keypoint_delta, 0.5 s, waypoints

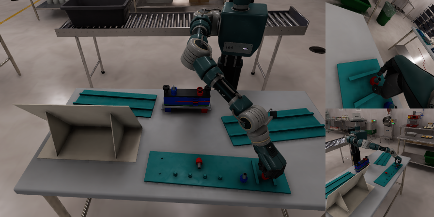R 347 705 447, -1 100 1, 61 1 -79, 14, tips 15 26 125, 15 67 125, 7 43 74, -10 40 66, -21 39 60. Base. Camera 751, -2 66 75, 100 4 0

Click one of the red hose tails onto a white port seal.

R500503499504501495495501506t500506500i500496500m500500500r500500500l500500500
